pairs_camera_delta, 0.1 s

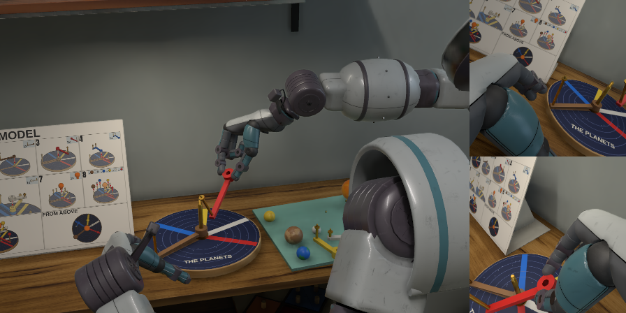R -13 31 1373, -34 94 -1, -72 -25 65, 11, tips 21 35 153, 24 77 155, 9 55 79. L -152 207 1158, 53 32 79, 72 32 -61, 119, tips 21 14 152, 30 -130 154, 6 -130 154. Base. Camera 757, -2 -91 -40

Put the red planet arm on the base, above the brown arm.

R: position x=-44 y=+19 z=-19 rotation rx=-0.4 ry=-5.7 rz=-2.0 grip=-11 thumb thumb_x=+3 thumb_y=+24 thumb_z=-7 index index_x=+3 index_y=-21 index_z=-8 middle middle_x=+0 middle_y=+0 middle_z=+0 | L: position x=+0 y=+0 z=+0 rotation rx=+0.1 ry=+0.0 rz=+0.0 thumb thumb_x=+0 thumb_y=+0 thumb_z=+0 | base forward=+0 left=+0 turn_left=+0.0
